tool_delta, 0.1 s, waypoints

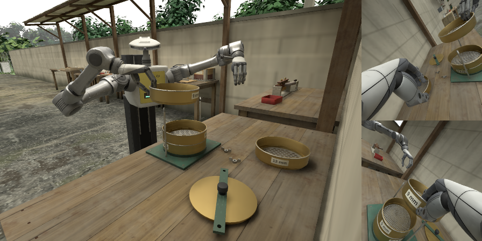R -129 140 807, 44 90 2, 90 -44 4, 0, tips 17 43 134, 25 60 135, 7 56 135, -11 57 132. L 294 141 1031, -2 97 -25, 8 25 97, 27, tips 15 -29 134, 24 -73 135, 6 -72 135, -12 -73 131. Base. Camera 424, -1 32 95, 100 2 0

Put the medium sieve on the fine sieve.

R529531515498500498500t502528487i498486495m499493495r500492496 L500500500500500500501t499500500m500500500 B499501499
